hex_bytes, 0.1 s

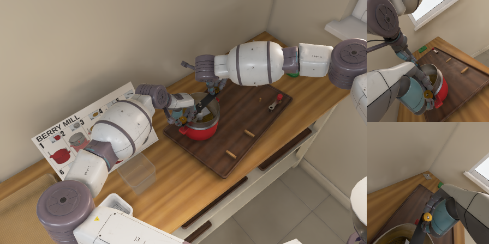R 119 966 845, 0 100 0, 62 0 78, 23, tips 21 35 153, 33 77 154, 9 78 154. L -21 969 684, 0 100 1, -75 0 -66, 22, tips 22 -37 153, 34 -78 155, 9 -80 154. Base. Camera 1146, -2 82 57, 100 2 0

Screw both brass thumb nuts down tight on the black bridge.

7F88018078027EB976EFA800800800800800800800800800800803805809806976F13800800800800800800800800800800800800
